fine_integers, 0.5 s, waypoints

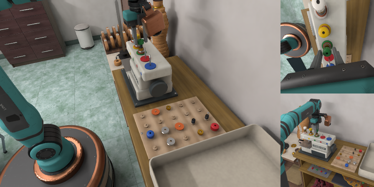R 606 -46 227, 0 0 -100, 99 -14 0, 34. Camera 300 -634 530, 32 67 -67, 87 -49 -8
60643,-4639,22726,-23705,-20585,36,3423

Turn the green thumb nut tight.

60630,-4725,22702,-6950,-30635,-41,3423
